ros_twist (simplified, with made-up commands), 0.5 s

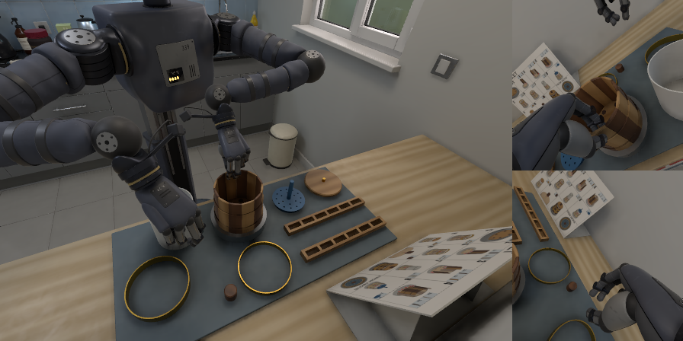R 519 -273 1101, 0 0 -100, 99 17 0, 18, tips 15 31 125, 24 63 126, 6 64 125, -10 40 66, -21 40 59. L 393 -47 1037, 3 -2 -100, -95 30 -3, 3, tips 15 -37 124, 24 -54 126, 7 -55 125, -10 -43 56, -22 -42 51. Base. Camera 802 -388 1530, -50 55 -67, 72 70 5

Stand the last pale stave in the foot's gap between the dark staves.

right_twist: {linear: {x: 0.000, y: 0.000, z: 0.000}, angular: {x: 0.00, y: 0.00, z: 0.00}}
right_gripper: {position: 0.018}
right_thumb: {thumb_x: 0.000, thumb_y: 0.000, thumb_z: 0.000}
right_index: {index_x: 0.000, index_y: 0.000, index_z: 0.000}
right_middle: {middle_x: 0.000, middle_y: 0.000, middle_z: 0.000}
right_ring: {ring_x: 0.000, ring_y: 0.000, ring_z: 0.000}
right_little: {little_x: 0.000, little_y: 0.000, little_z: 0.000}
left_twist: {linear: {x: 0.000, y: 0.000, z: -0.001}, angular: {x: 0.00, y: 0.00, z: 0.00}}
left_gripper: {position: 0.010}
left_thumb: {thumb_x: -0.003, thumb_y: 0.027, thumb_z: 0.007}
left_index: {index_x: 0.003, index_y: -0.019, index_z: 0.004}
left_middle: {middle_x: 0.002, middle_y: -0.017, middle_z: 0.005}
left_ring: {ring_x: 0.000, ring_y: 0.000, ring_z: 0.000}
left_little: {little_x: 0.000, little_y: 0.000, little_z: 0.000}
cmd_vel: {linear: {x: 0.000, y: 0.000}, angular: {z: 0.000}}
